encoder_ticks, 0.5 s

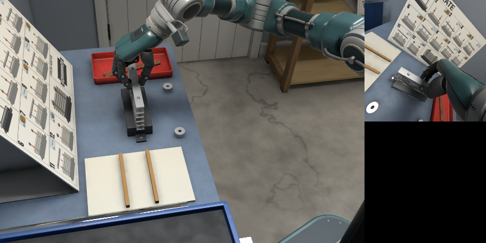R joints -11 73 34 112 60 -86 34, 446 -477 109, 1 2 -100, 91 -42 0, 13, tips 15 32 124, 24 59 126, 7 60 125, -10 42 56, -22 42 51. Torso joints 556. Camera 825 211 782, -42 -56 -72, -82 57 5
1925,2873,2438,3324,2734,1069,2431,13,15,32,124,24,59,126,7,60,125,-10,42,56,-22,42,51,556

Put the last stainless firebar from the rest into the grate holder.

1923,2869,2438,3327,2730,1069,2431,0,17,49,119,22,49,123,6,52,122,-11,42,56,-21,42,51,556
